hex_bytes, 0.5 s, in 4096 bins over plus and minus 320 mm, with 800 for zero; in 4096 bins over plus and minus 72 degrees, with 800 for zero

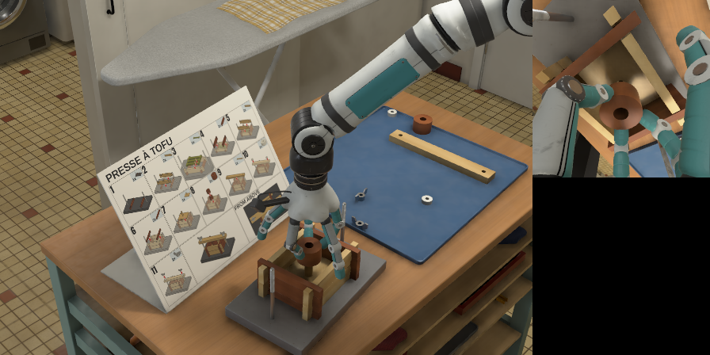R 74 963 1115, 0 100 0, 61 -1 79, 40, tips 0 -27 146, 89 -29 145, 17 23 146, -17 23 146, -89 -29 145. Base. Camera 1086, 0 59 81, 100 1 0

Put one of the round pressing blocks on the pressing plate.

804802854800800800D7E8007FA8018008008008008068007FA806800800800800800800800
